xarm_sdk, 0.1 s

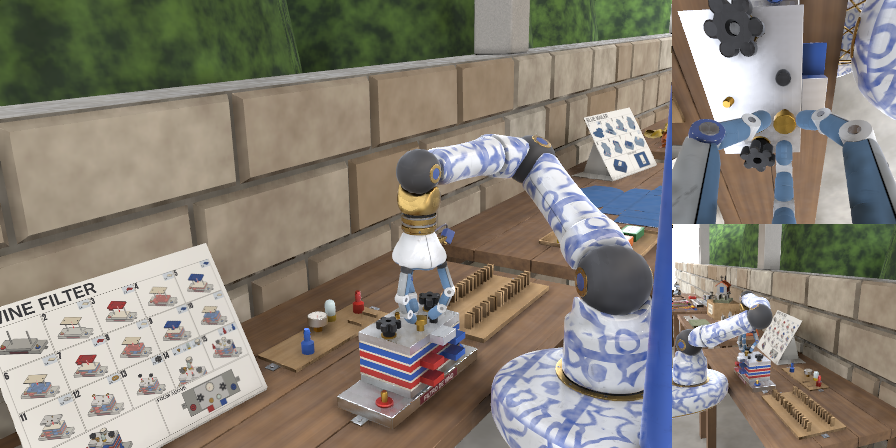R 348 116 162, 1 0 -100, -85 53 -1, 30, tips 0 -23 146, 20 11 146, -20 12 147. Base. Camera -229 998 630, 63 -73 -28, -77 -64 -5
arm.set_servo_cartesian([348.3, 116.3, 162.0, -179.5, 0.4, -121.8])
arm.set_gripper_position(180)
arm.move_thumb(0.0, -23.1, 146.1)
arm.move_index(19.6, 11.0, 146.1)
arm.move_middle(-20.4, 11.9, 146.8)
base.move(0.0, 0.0, 0.0)

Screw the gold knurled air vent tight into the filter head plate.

arm.set_servo_cartesian([348.2, 116.4, 162.0, -179.6, -0.1, -93.3])
arm.move_thumb(0.0, -23.2, 146.1)
arm.move_index(19.5, 10.6, 145.5)
arm.move_middle(-19.8, 11.2, 146.0)
base.move(-0.1, 0.1, 0.0)
